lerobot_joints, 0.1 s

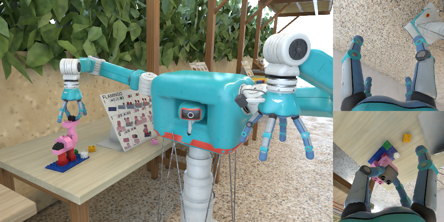R joints 85 93 -69 113 105 -89 -66, 414 -393 194, 3 1 -100, -29 96 0, 25, tips 0 -18 122, 76 0 121, 0 20 122, -76 0 122. L joints 65 87 -29 103 -76 115 -53, 403 431 273, 0 0 -100, 0 -100 0, 126, tips 0 73 123, 73 0 123, 0 -73 123, -73 0 123. Torso joints 322. Base. Camera 974 574 482, -76 -61 -24, -63 78 1
{"right_j1.pos": 85.1, "right_j2.pos": 93.0, "right_j3.pos": -68.7, "right_j4.pos": 113.4, "right_j5.pos": 105.0, "right_j6.pos": -89.3, "right_j7.pos": -66.3, "right_grip.pos": 20, "right_thumb_x.pos": 0.0, "right_thumb_y.pos": -18.4, "right_thumb_z.pos": 122.0, "right_index_x.pos": 75.7, "right_index_y.pos": 0.0, "right_index_z.pos": 121.4, "right_middle_x.pos": 0.0, "right_middle_y.pos": 20.2, "right_middle_z.pos": 122.0, "right_ring_x.pos": -76.0, "right_ring_y.pos": 0.0, "right_ring_z.pos": 121.8, "left_j1.pos": 65.3, "left_j2.pos": 87.4, "left_j3.pos": -28.8, "left_j4.pos": 103.3, "left_j5.pos": -75.8, "left_j6.pos": 115.3, "left_j7.pos": -53.3, "left_grip.pos": 100, "left_thumb_x.pos": 0.0, "left_thumb_y.pos": 72.7, "left_thumb_z.pos": 123.1, "left_index_x.pos": 72.8, "left_index_y.pos": 0.0, "left_index_z.pos": 123.1, "left_middle_x.pos": 0.0, "left_middle_y.pos": -72.8, "left_middle_z.pos": 123.1, "left_ring_x.pos": -72.8, "left_ring_y.pos": 0.0, "left_ring_z.pos": 123.1, "t1.pos": 322.1, "forward.pos": 0.0, "left.pos": 0.0, "turn_left.pos": 0.0}

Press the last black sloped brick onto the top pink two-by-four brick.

{"right_j1.pos": 85.0, "right_j2.pos": 92.7, "right_j3.pos": -68.7, "right_j4.pos": 113.1, "right_j5.pos": 104.9, "right_j6.pos": -89.3, "right_j7.pos": -66.3, "right_grip.pos": 20, "right_thumb_x.pos": 0.0, "right_thumb_y.pos": -19.9, "right_thumb_z.pos": 122.0, "right_index_x.pos": 75.8, "right_index_y.pos": 0.0, "right_index_z.pos": 121.3, "right_middle_x.pos": 0.0, "right_middle_y.pos": 21.3, "right_middle_z.pos": 122.0, "right_ring_x.pos": -76.6, "right_ring_y.pos": 0.0, "right_ring_z.pos": 121.2, "left_j1.pos": 65.4, "left_j2.pos": 87.3, "left_j3.pos": -28.8, "left_j4.pos": 103.2, "left_j5.pos": -75.9, "left_j6.pos": 115.4, "left_j7.pos": -53.2, "left_grip.pos": 100, "left_thumb_x.pos": 0.0, "left_thumb_y.pos": 72.7, "left_thumb_z.pos": 123.1, "left_index_x.pos": 72.8, "left_index_y.pos": 0.0, "left_index_z.pos": 123.1, "left_middle_x.pos": 0.0, "left_middle_y.pos": -72.8, "left_middle_z.pos": 123.1, "left_ring_x.pos": -72.8, "left_ring_y.pos": 0.0, "left_ring_z.pos": 123.1, "t1.pos": 322.1, "forward.pos": 0.1, "left.pos": 0.0, "turn_left.pos": 0.0}
